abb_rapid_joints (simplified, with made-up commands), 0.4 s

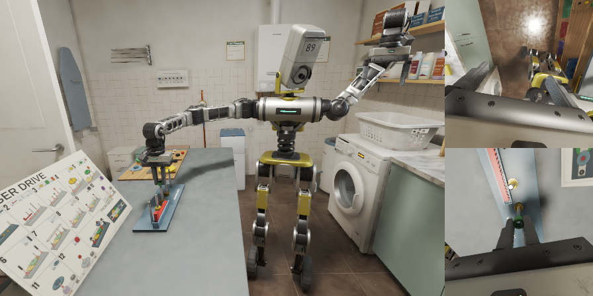R joints 88 49 -88 46 -91 89 -19, 546 -469 114, 0 0 -100, 27 -96 0, 19. L joints 24 141 12 103 149 -110 19, 229 332 466, 0 0 -100, 0 -100 0, 110. Torso joints 463. Base. Camera 1208 17 507, -90 -30 -32, -30 95 -3
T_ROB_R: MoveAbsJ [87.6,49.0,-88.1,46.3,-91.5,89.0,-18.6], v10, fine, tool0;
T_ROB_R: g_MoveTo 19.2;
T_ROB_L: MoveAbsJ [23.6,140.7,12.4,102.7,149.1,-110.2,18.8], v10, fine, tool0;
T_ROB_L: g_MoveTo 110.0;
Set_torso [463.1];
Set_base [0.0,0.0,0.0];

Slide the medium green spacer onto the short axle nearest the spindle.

T_ROB_R: MoveAbsJ [87.1,49.0,-88.1,46.0,-91.4,88.4,-18.9], v10, fine, tool0;
T_ROB_R: g_MoveTo 0.0;
T_ROB_L: MoveAbsJ [23.5,140.8,12.4,102.7,149.1,-110.2,18.8], v10, fine, tool0;
Set_base [0.0,0.1,0.0];
